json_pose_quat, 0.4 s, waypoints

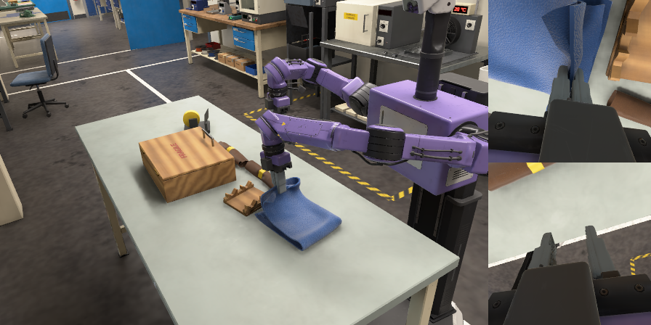R 381 -341 1052, 0 0 -100, -4 -100 0, 40. L 511 -89 964, -3 18 -98, 22 -96 -18, 7. Base. Camera 976 848 1644, -31 -82 -48, -92 39 -8
{"right": {"position": [0.381, -0.341, 1.052], "rotation": [0.002, -1.000, 0.019, -0.001], "gripper": 0.040}, "left": {"position": [0.511, -0.089, 0.964], "rotation": [0.090, -0.990, -0.110, 0.007], "gripper": 0.007}, "base": [0.000, 0.000, 0.000]}

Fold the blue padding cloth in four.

{"right": {"position": [0.379, -0.344, 1.052], "rotation": [-0.001, -1.000, 0.023, 0.001]}, "left": {"position": [0.517, -0.048, 0.965], "rotation": [0.091, -0.984, -0.150, 0.012], "gripper": 0.005}, "base": [0.000, 0.000, -0.073]}
